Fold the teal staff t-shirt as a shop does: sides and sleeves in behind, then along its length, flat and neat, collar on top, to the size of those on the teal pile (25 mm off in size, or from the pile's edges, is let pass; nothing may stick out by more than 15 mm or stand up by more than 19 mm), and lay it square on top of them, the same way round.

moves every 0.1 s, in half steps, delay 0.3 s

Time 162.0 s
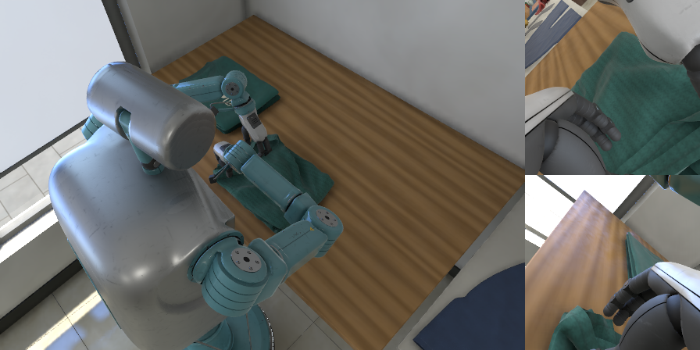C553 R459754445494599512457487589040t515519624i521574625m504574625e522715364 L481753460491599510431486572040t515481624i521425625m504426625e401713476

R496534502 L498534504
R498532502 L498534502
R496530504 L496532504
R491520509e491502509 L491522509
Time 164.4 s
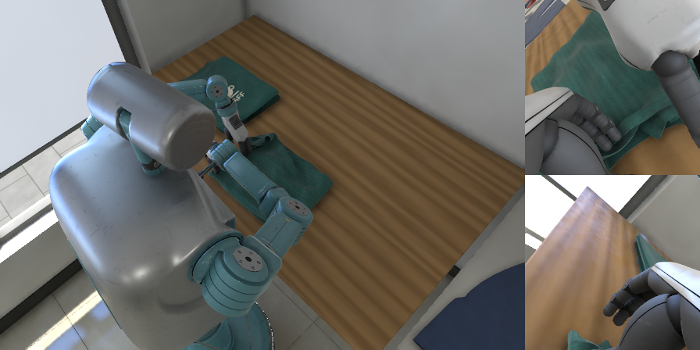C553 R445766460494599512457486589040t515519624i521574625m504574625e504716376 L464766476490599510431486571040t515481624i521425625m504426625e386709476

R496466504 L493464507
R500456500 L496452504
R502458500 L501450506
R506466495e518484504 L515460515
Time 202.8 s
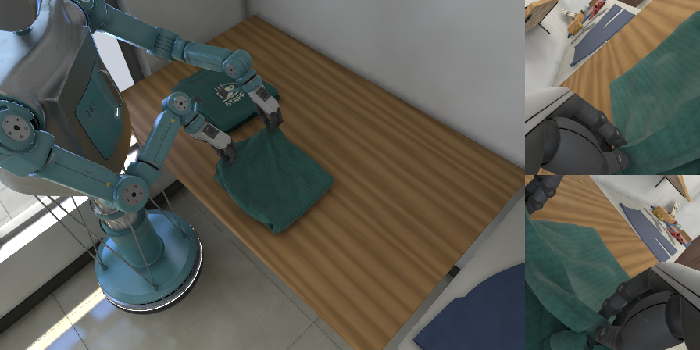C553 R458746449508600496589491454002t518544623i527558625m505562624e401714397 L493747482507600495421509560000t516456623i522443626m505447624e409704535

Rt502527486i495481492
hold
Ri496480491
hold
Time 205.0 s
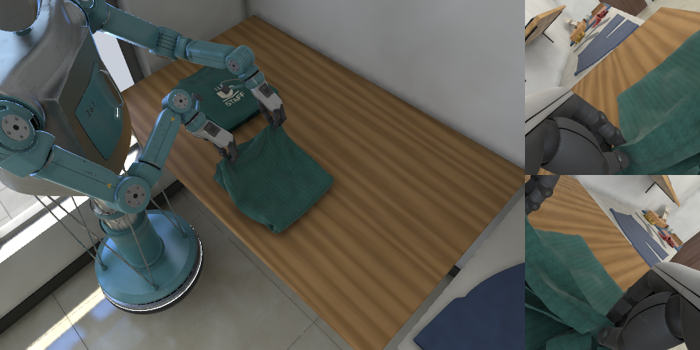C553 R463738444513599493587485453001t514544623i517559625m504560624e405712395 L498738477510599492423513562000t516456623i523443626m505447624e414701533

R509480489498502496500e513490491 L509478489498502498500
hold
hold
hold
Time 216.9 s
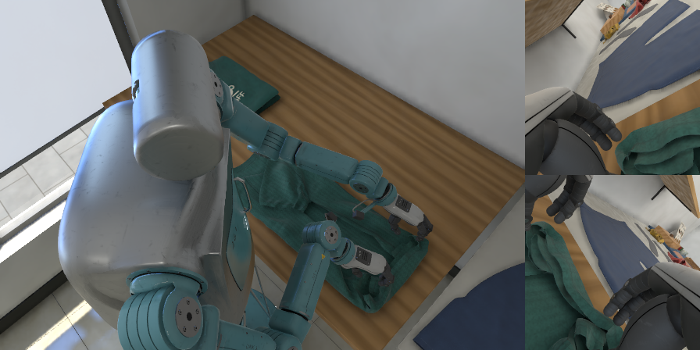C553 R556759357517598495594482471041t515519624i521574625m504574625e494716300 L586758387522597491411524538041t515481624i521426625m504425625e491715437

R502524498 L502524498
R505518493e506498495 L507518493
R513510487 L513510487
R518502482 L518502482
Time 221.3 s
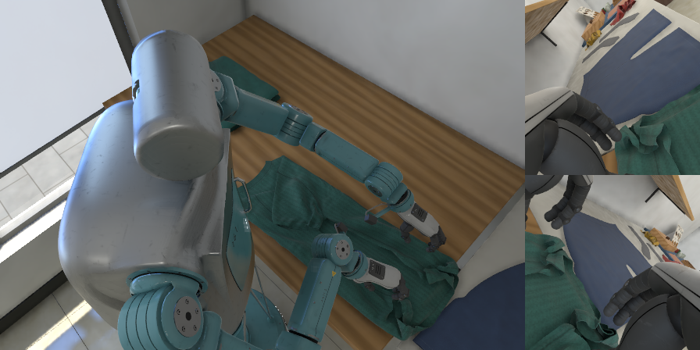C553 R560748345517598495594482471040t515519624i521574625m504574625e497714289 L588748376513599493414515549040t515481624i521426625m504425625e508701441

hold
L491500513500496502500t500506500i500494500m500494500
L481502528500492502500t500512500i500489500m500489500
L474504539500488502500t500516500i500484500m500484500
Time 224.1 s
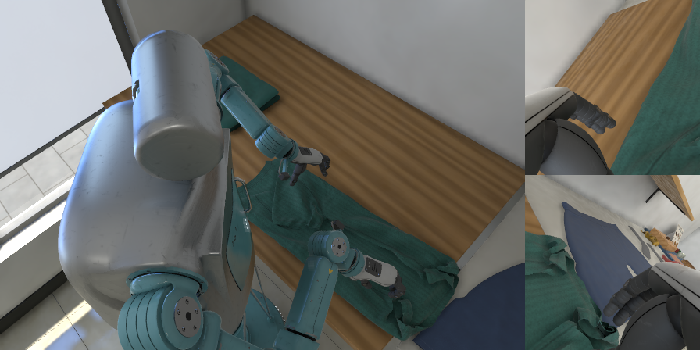C553 R559747345517598495594482471040t515519624i521574625m504574625e497714289 L517756438501600500409501458093t515508624i521402627m504398625e450686483

L431510513502478500500
L432510507500480500500
L436510504500482500500
L440508502500484500500e473496493
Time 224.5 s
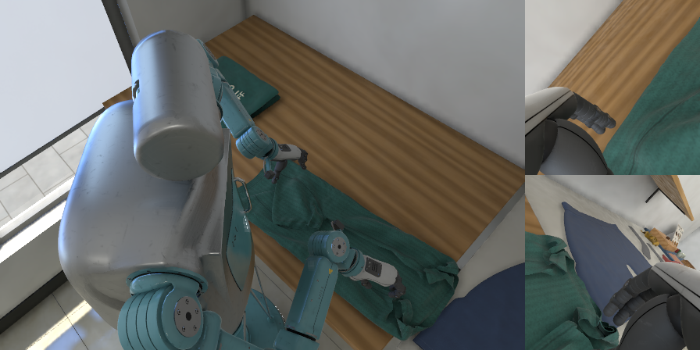C553 R559747345517598495594482471040t515519624i521574625m504574625e497714289 L504758442501600500416501445093t515508624i521402627m504398625e443681484

L444508499500484500500e475500490
L449508497502486500500e475504490
L456508498502488500500
L474504499500492500500
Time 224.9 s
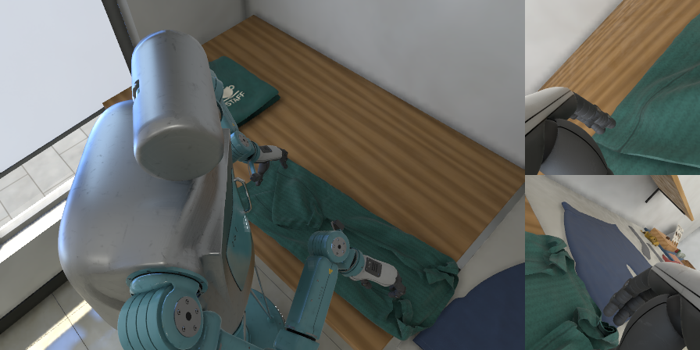C553 R559747345517598495594482471040t515519624i521574625m504574625e497714289 L491759443502600501424502435093t515508624i521402627m504398625e436680483

hold
L500500500
hold
hold
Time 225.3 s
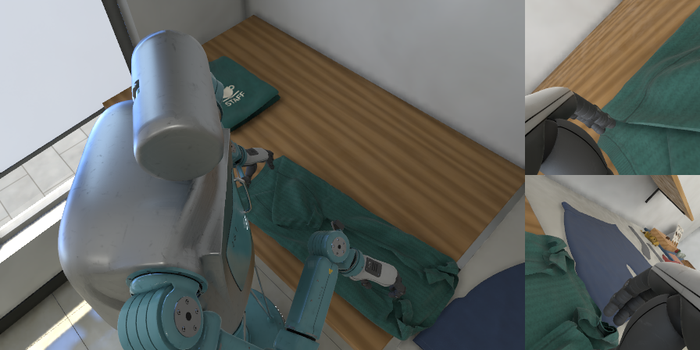C553 R559747345517598495594482471040t515519624i521574625m504574625e497714289 L484761443502600501429502429093t515508624i521402627m504398625e433681482

L498512502
L498522502500498502500
L498528502
L498528502500498500500
L498524502
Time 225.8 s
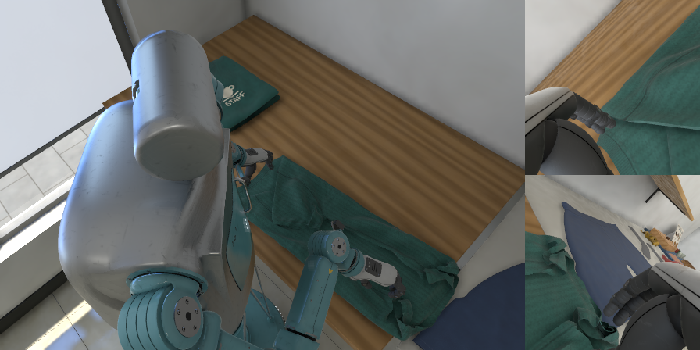C553 R559747345517598495594482471040t515519624i521574625m504574625e497714289 L483762443502600501429502429093t515508624i521402627m504398625e433682481

L500518502
L502516500
L500514500
L500510500
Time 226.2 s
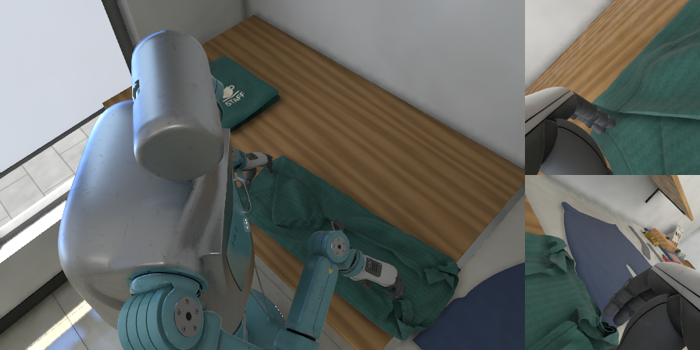C553 R559747345517598495594482471040t515519624i521574625m504574625e497714289 L483767443501600501430502428093t515508624i521402627m504398625e431684479

hold
Li500495498
Li500494498
hold
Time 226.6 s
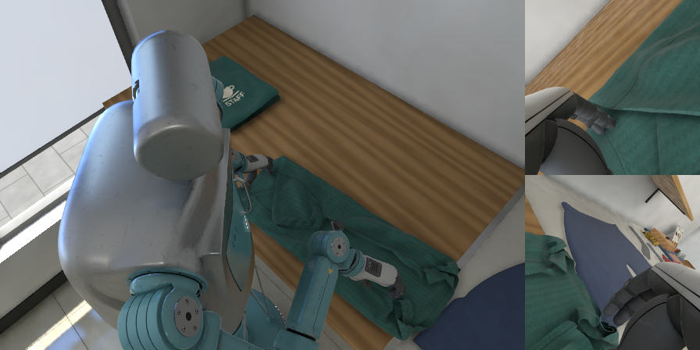C553 R559747345517598495594482471040t515519624i521574625m504574625e497714289 L484769443501600501430502428093t515509624i521402627m504398625e431685478

L494504503i500493497
L491504509
L488504517i500494497
L486504521t499499500i500494497
L484504526502502500500i500495497
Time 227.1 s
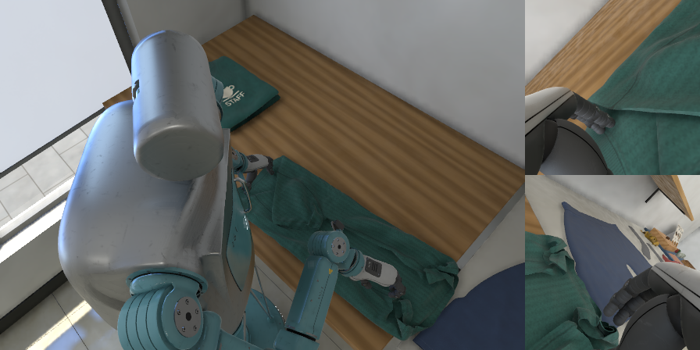C553 R559747345517598495594482471040t515519624i521574625m504574625e497714289 L483769444501600501430501428095t516509624i521400626m504398625e431684479

L485504528t498497501i501494497
L483504532i501493496
L479502534502502500500t497496501i501492496
L479504534i500492495
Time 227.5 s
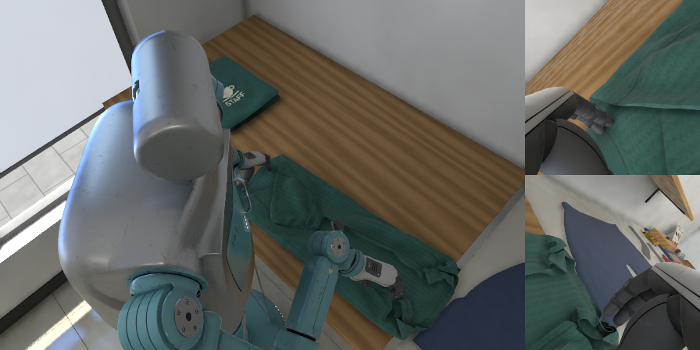C553 R559747345517598495594482471040t515519624i521574625m504574625e497714289 L480769448501600501430501429096t517510624i521398625m504398625e432679482

L479504534502502500500t496496501i500498499e526470520
L477504536502502500500i500504501e536470521
L478504538i500506503e540470520
L477504536502502500500t496496501e538476514
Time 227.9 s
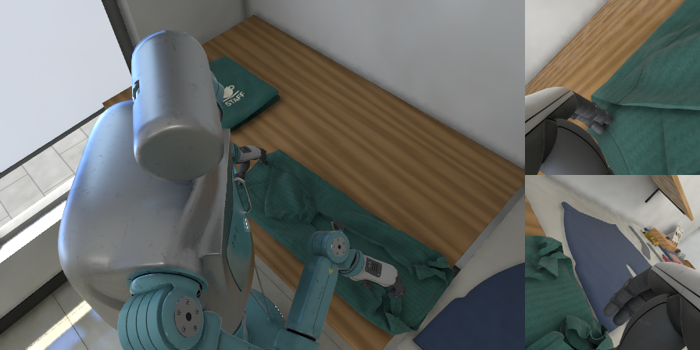C553 R559747345517598495594482471040t515519624i521574625m504574625e497714289 L476769454501600500429501429096t517509624i521392623m504398625e436673486

L479504536502504500500
L479504534
L479504532e519484506
L481504532i499502500e521486506
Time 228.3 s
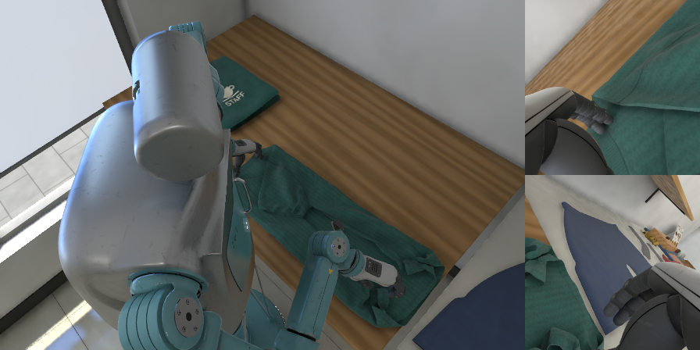C553 R559747345517598495594482471040t515519624i521574625m504574625e497714289 L473769461501600500428501431096t515508624i521397625m504398625e444667490

L483504528502502498500
L484504526
L486504521502502500500
L490498517
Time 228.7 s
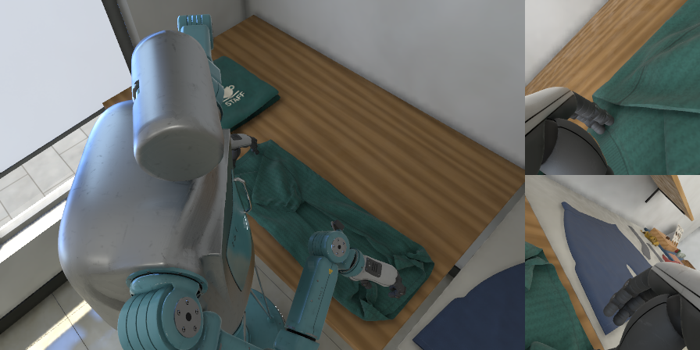C553 R559747345517598495594482471040t515519624i521574625m504574625e497714289 L469769467501600500427501431095t515508624i521399625m504398625e449663491

L495488511
L498476504t498498500i500499500
L502466500t501502500
L502464500t502503499
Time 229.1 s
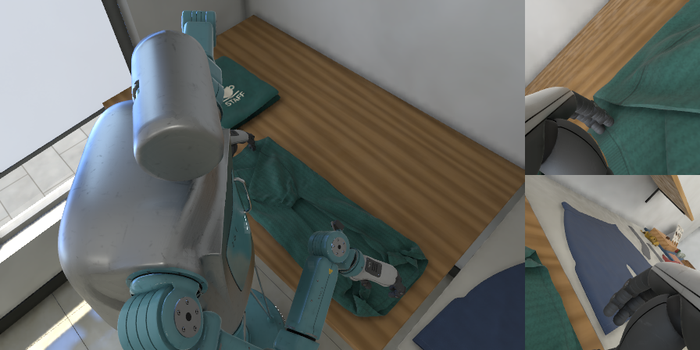C553 R559747345517598495594482471040t515519624i521574625m504574625e497714289 L467769470501600501427501432093t513506625i521399625m504398625e451661491

L502468502
L500478502t502501500
hold
hold
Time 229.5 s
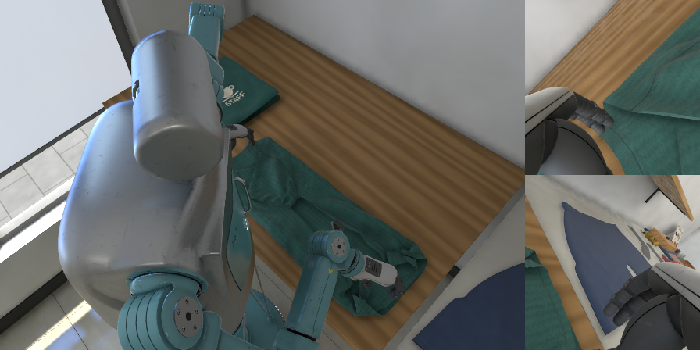C553 R559747345517598495594482471040t515519624i521574625m504574625e497714289 L467761470501600501427502432095t514508624i521398625m504398625e459656492

hold
L511500491500502500500t500495500i500506500m500505500
L522500482500504500500t500489500i500512500m500511500
L530500477500504500500t500489500i501512500m500512500
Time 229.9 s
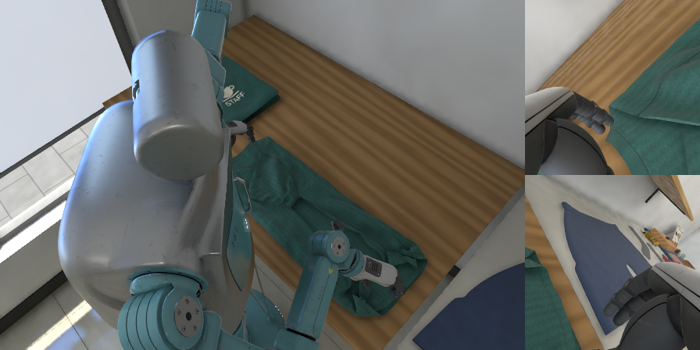C553 R559747345517598495594482471040t515519624i521574625m504574625e497714289 L467760471501600501427502432095t515508624i521398625m504398625e460655492

L534498477500504500500t500490500i501511500m500512500
L538498474500506500500t500489500i500512500m500512500
L539498472498506500500t500488500i500512500m500512500
L541498470498506500500t500490500i500511500m500512500
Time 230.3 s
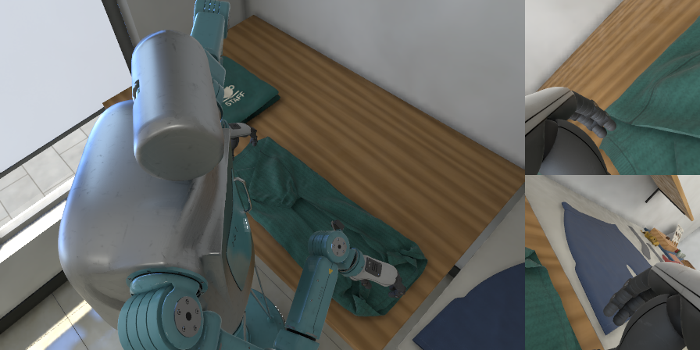C553 R559747345517598495594482471040t515519624i521574625m504574625e497714289 L472760467501600501425502434073t515498625i521410625m504409625e459656492

L545498469500506500500t500491500i500505500m500505500
L549498467500506500500t500498500i500503500m500504500
L551496465500508500500t500498500
L553496465498508502500t500498499i500503499e487530493
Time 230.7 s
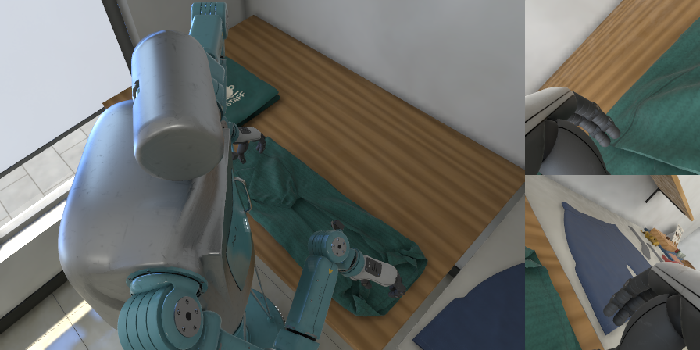C553 R559747345517598495594482471040t515519624i521574625m504574625e497714289 L480760461501600501423501437047t515485625i521424626m504423625e457658492

L555496465498508502500t500489498i500508499m500505499e489534493
L559496464498508500500t500498500i500502500m500501500e487542489
L561496464500508500500i500498500m500499500e485550487
L563494464500514498500
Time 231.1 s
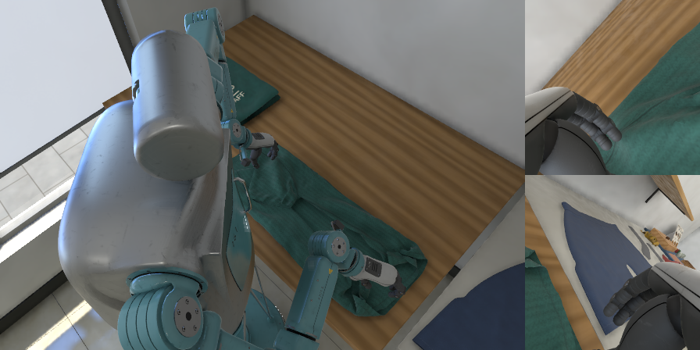C553 R559747345517598495594482471040t515519624i521574625m504574625e497714289 L493759453500600500419500441038t515480624i521428625m504426625e453664491

L565494466500520498500i500497500m500499500
R500502504500500502500 L567492467500526498500
R499504506500502502500 L569490469500532498500
R499504508500502502500 L572490471500534498500
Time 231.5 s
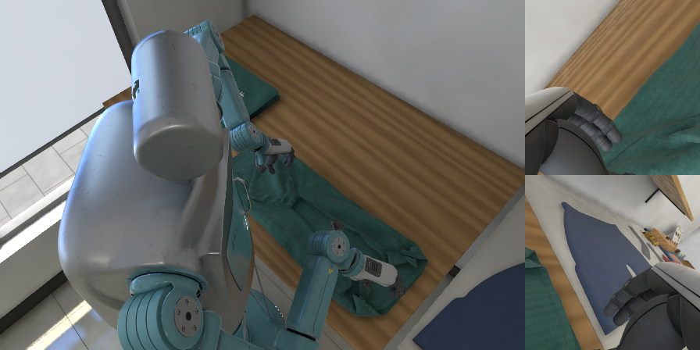C553 R559747345517598495594482471040t515519624i521574625m504574625e497714289 L504758447500600500415500448039t515480624i521426625m504426625e451674488

R499504508500502504500 L574488473500534496500
R499504508502504504500 L574486473500534496500
R499506510502504504500 L574486475500536496500
R497506512502504504500 L574486473500536498500
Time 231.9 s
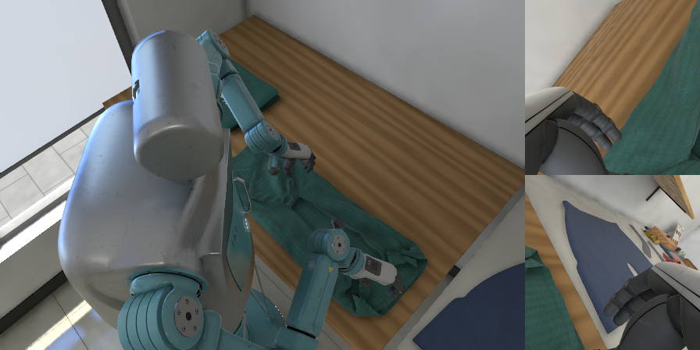C553 R559748347515599495594484470040t515519624i521574625m504574625e497714291 L520756440502600500404502471040t515480625i521426625m504426625e455679487

R499506512500504504500 L572488473502534498500
R499506514502504504500 L567488469500534496500
R497506514502504504500 L563490468500534496500
R497508514502504504500 L561492464500532498500
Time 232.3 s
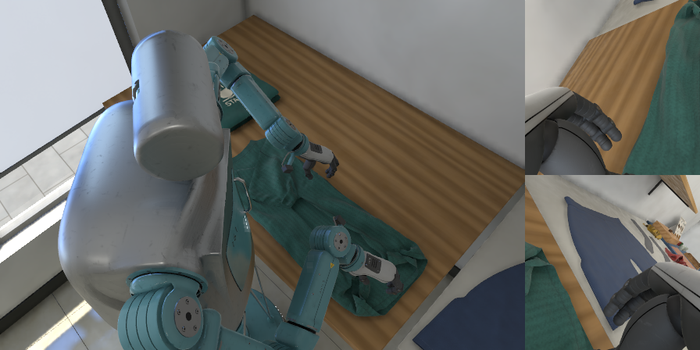C553 R559749349512599496594487467040t515519624i521574625m504574625e497714294 L534753435503600500400503493040t515480625i521426625m504426625e462684484

R497508514503504506500 L556494460500532498500
R497508514 L554496459500530498500
R497506514500502504500 L552496459500530500500
R497506514501504506500 L550496459500528500500
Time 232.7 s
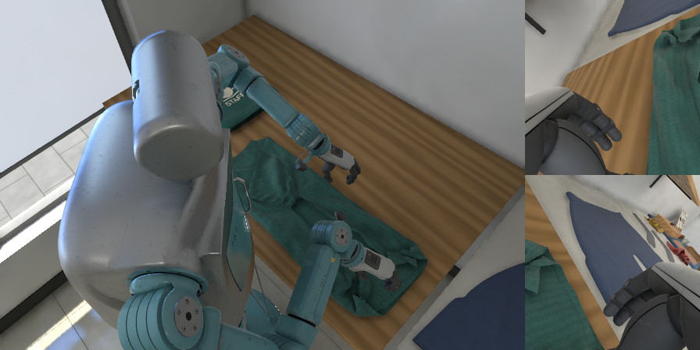C553 R558751352509600497593490464040t515519624i521574625m504574625e497714298 L547751428505600499401505516040t515480625i521426625m504426625e470688481

R499506514503504506500 L546496461500526500500
R499506514502504504500 L545498464500526500500
R499506512502504504500 L543498464500524500500
R499506510502504504500 L541498464500522498500e546500477
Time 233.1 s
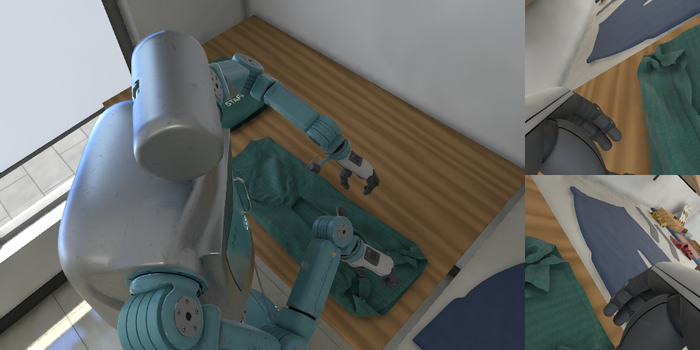C553 R557752355505600498592494462040t515519624i521574625m504574625e497714301 L558751419505600498407505536040t515480625i521426625m504426625e481691476

R497506512502504504500 L537498466500522498500
R497506510e509492509 L533498469500520500500
R499504510500502504500e513490505 L531498471500518500500
R499502508e512490503 L530500473500516500500
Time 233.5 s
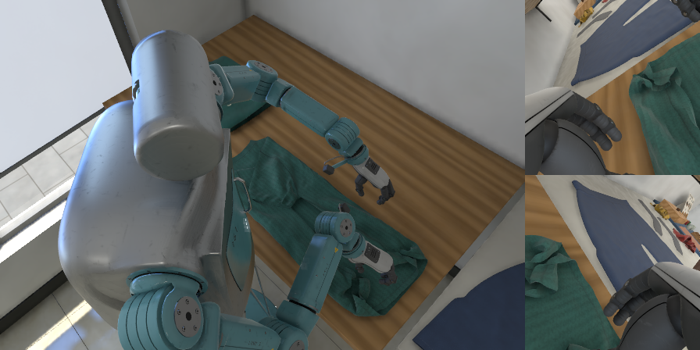C553 R557753358503600499591497459040t515519624i521574625m504574625e497714304 L567750411505600498415505552040t515480625i521426625m504426625e490692471

R499504506500502502500e510494503 L526500475500514500500
Re508494499 L515500485
L506500495500504500500
hold
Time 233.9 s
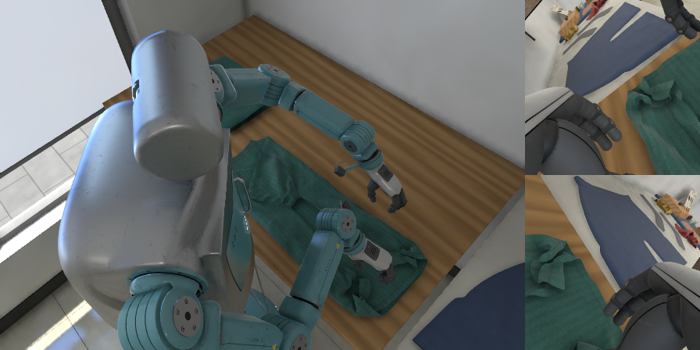C553 R556754360500600500591499458040t515519624i521574625m504574625e499712305 L573750405504600497422505562040t515480625i521426625m504426625e497692466

hold
hold
R500502500500486502500t501505500i500496500m500495500
R498506500500474502500
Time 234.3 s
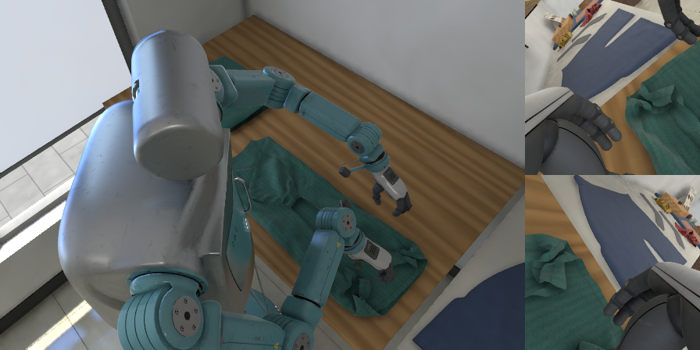C553 R557754360500600500591499458040t515519624i521574625m504574625e500712305 L574750404504600497424505565040t515480625i521426625m504426625e498692465

R500506500500468500500i500496500
R498508500502466500500t500504500m500499500
R500506498502466500500t501513497i500492498m500496498
R500506498500466500500t500502500i500498500m500499500
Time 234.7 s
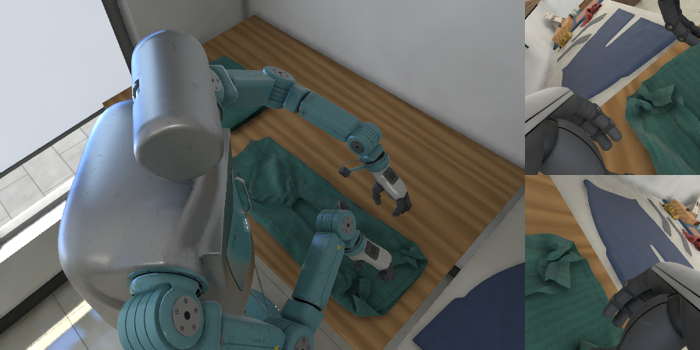C553 R556755360500600499595500468033t515523624i521571625m504570625e500712301 L574750404504600497424505565040t515480625i521426625m504426625e498692465

R500506500500466500500t500497500i500501500
R500506500500468500500m500502501
R500506498500468500500i500502501
R500506498500466500500e511490465
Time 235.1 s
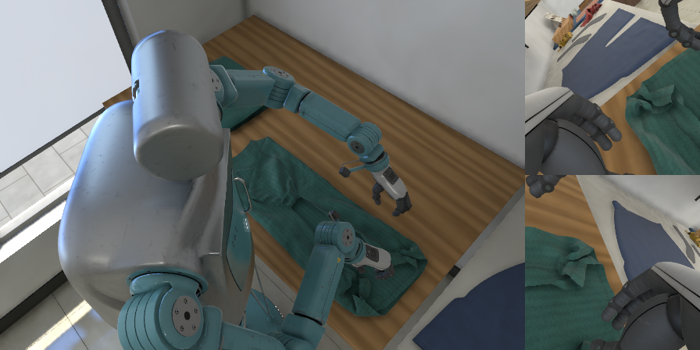C553 R556756360500600500600500493022t516530623i521566624m504568625e500712294 L574750404504600497424505565040t515480625i521426625m504426625e498692465

R500508500500466500500
R500508500502468500500 L500500500
R500506500502468500500
R498506498500466500500
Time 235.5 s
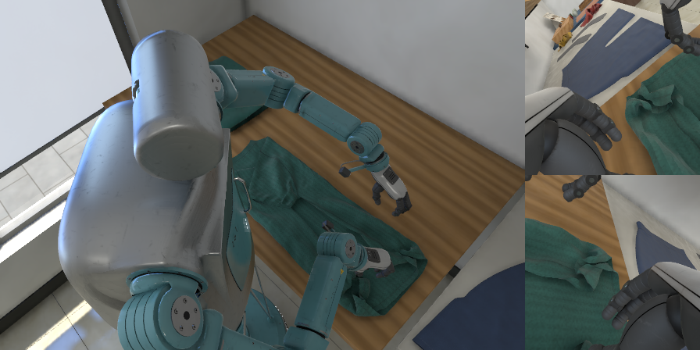C553 R556758359500600499599500517030t515524624i521570626m504570625e502710287 L574750404504600497424505565040t515480625i521426625m504426625e498692465

R500506498500466500500
R500506500500470500500
R500512500500482502500
R498520500500492502500
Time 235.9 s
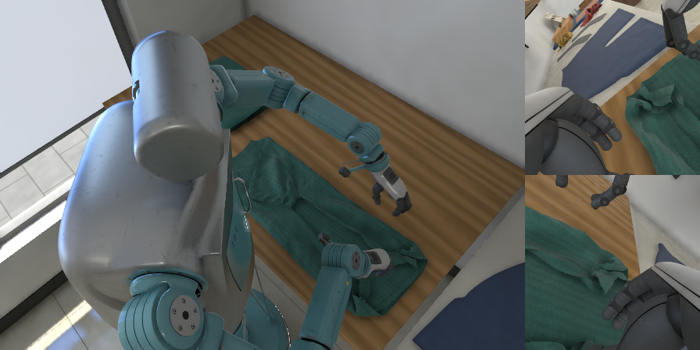C553 R556759359501600500591500542030t515524624i521569626m504570625e504708282 L574750404504600497424505565040t515480625i521426625m504426625e498692465

R500522498
R500522500
R500522500
R500522500
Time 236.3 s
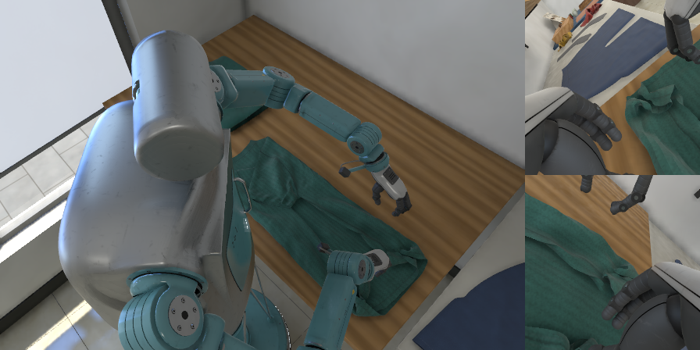C553 R556762359500600500587500550030t515524624i521569626m504570625e504707281 L574750404504600497424505565040t515480625i521426625m504426625e498692465

hold
R500504500
hold
hold
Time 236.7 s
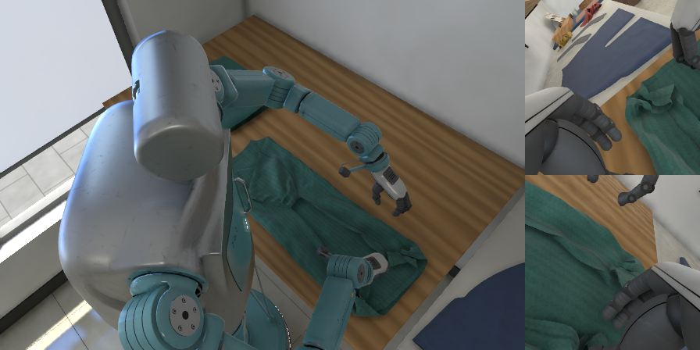C553 R556767359500600500587500550030t515524624i521569626m504570625e503708282 L574750404504600497424505565040t515480625i521426625m504426625e498692465

Rt500504500i500494499m500495500
hold
Ri500494500m500495500
Rt500504500i500496500m500495500
Ri500496500m500495500
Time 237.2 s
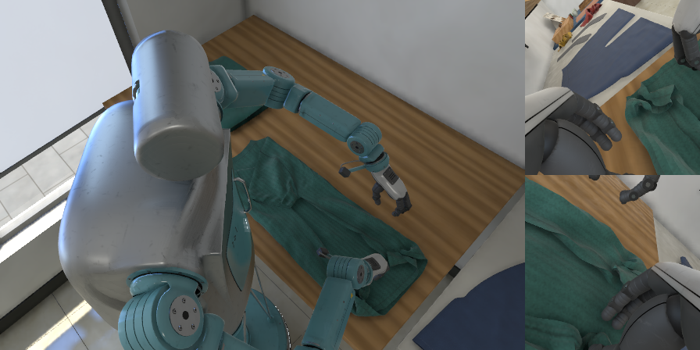C553 R556767359500600500587500550024t515526624i521565625m504566625e503709282 L574750404504600497424505565040t515480625i521426625m504426625e498692465

Rt500503500i500495500m500495500
Rt500503500i500496500m500495500
Rt500503500i500496500m500495500
Rt500504500i500495500m500495500
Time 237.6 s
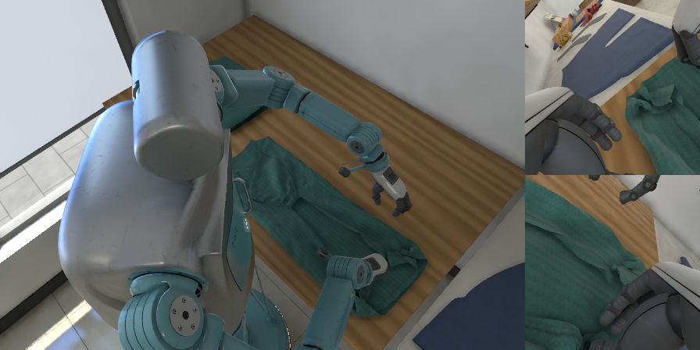C553 R556767359500600500587500550015t516530624i521560625m504560625e503709282 L574750404504600497424505565040t515480625i521426625m504426625e498692465

Rt500504500i500495500m500495500
Rt499504500i500495500m500495500
Rt499504500i500495500m500495500
Rt500504501i500495500m500494500
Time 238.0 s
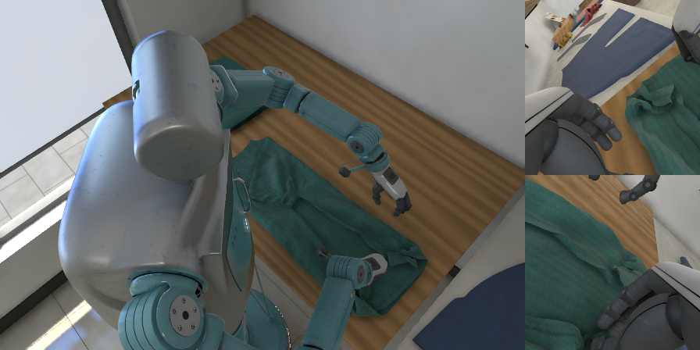C553 R556767359500600500587500550006t516534624i521555625m504555625e503709282 L574750404504600497424505565040t515480625i521426625m504426625e498692465

Rt500504500i500494499m500495500
Rt500505500
Rt500507500
hold
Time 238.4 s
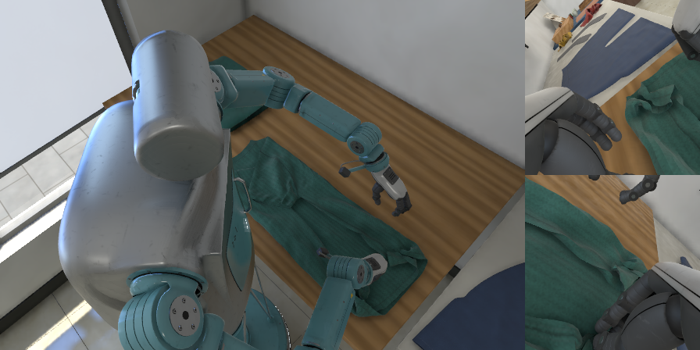C553 R556767359500600500587500550000t515538625i521550625m504549626e503709282 L574750404504600497424505565040t515480625i521426625m504426625e498692465

Rt500508499
Rt501506498m500498499
Rt501509496i499494498m500496498
Rt502513495i499491497m501495498
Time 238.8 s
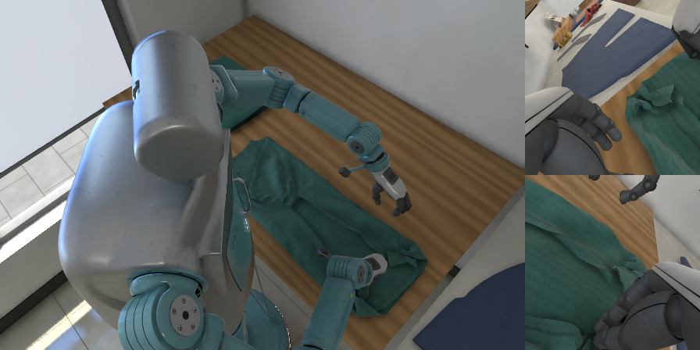C553 R556767359500600500587500550000t514541626i521550626m504548626e503709282 L574750404504600497424505565040t515480625i521426625m504426625e498692465

Rt502514494i499490496m501495497
Rt502514495
hold
hold
hold
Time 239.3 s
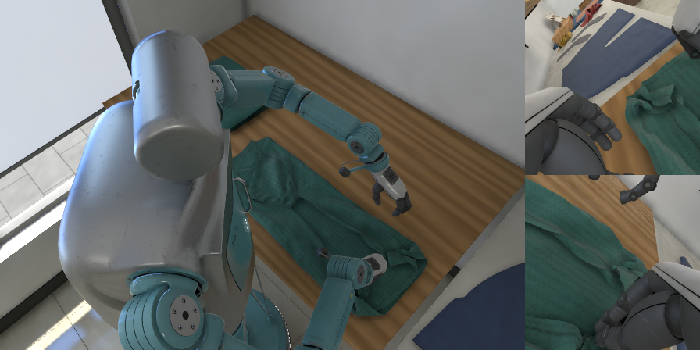C553 R556767359500600500587500550000t515543624i522550626m504546625e503709282 L574750404504600497424505565040t515480625i521426625m504426625e498692465

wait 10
R504490500
R506480497
R510472495e513486491
R511474491e515484489
R517478488
R521484486
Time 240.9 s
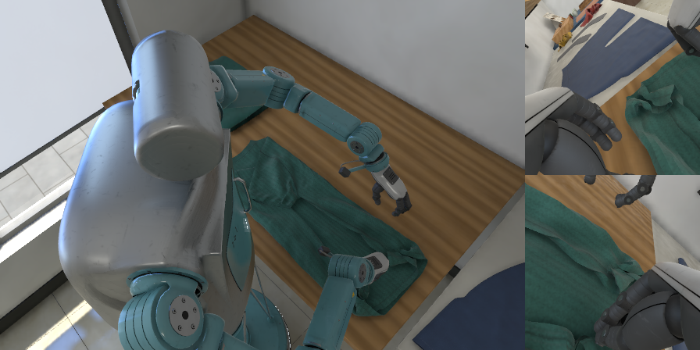C553 R557763359500600500587500550000t515543624i522550626m504546625e504707281 L574750404504600497424505565040t515480625i521426625m504426625e498692465

R527490483t500502499i499499499m500504500
R532494479
R536498474t500504499i499498499m500502500
R534500473t501505499i499496499
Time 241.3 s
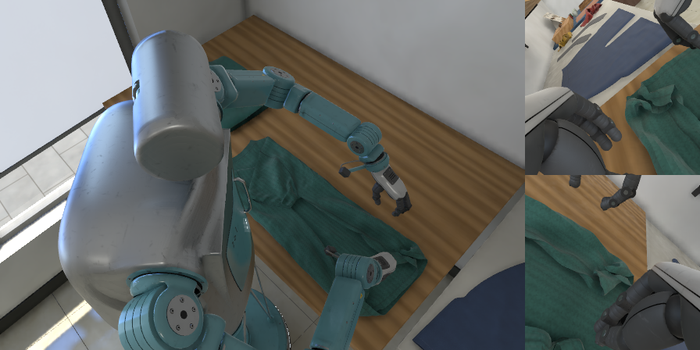C553 R561760356500600500587500550000t515542624i522550626m504547625e507704279 L574750404504600497424505565040t515480625i521426625m504426625e498692465

R532500475
R528504475t500503499i499496499
R524510480t500502499i500497499m500501500
R520514480
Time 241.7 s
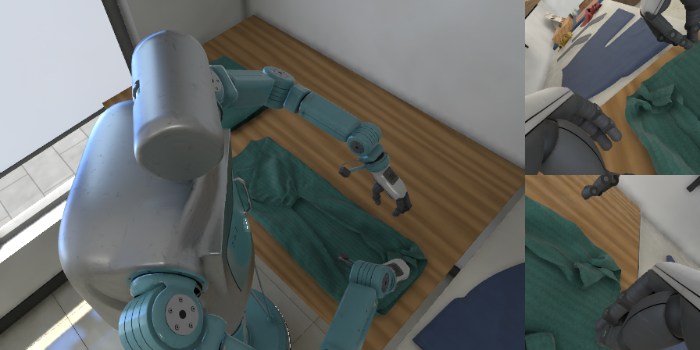C553 R568759351500600500587500550000t515543625i521552626m504549625e508702277 L574750404504600497424505565040t515480625i521426625m504426625e498692465

R517514484t500502499i500498499
R513514487
R509510493m500499500
hold
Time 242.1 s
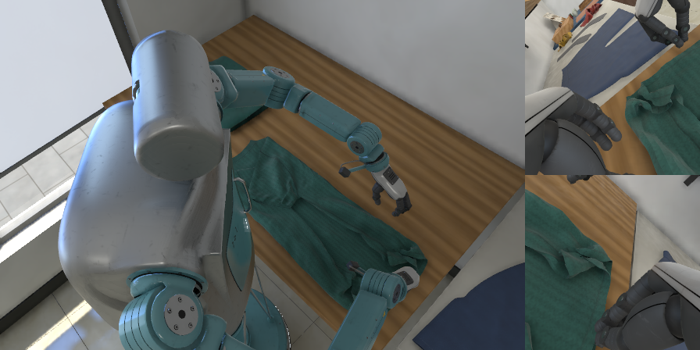C553 R573762346500600500587500550000t514541625i521550625m504550625e509701277 L574750404504600497424505565040t515480625i521426625m504426625e498692465

R500500500
hold
Ri500501500
Rt501504499
hold
